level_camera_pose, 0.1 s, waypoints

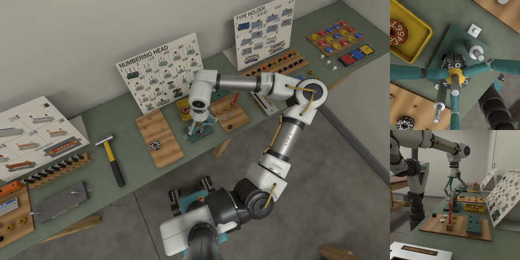R 18 807 330, 0 100 0, 49 0 -87, 25, tips 0 -17 166, 17 9 168, -17 9 167. Camera 869, 0 93 36, 100 0 0
R504702333500600500549500413025t500500500i500500500m500500500

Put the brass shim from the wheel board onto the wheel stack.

R504702332500600500549500413028t500498501i501500500m499500500
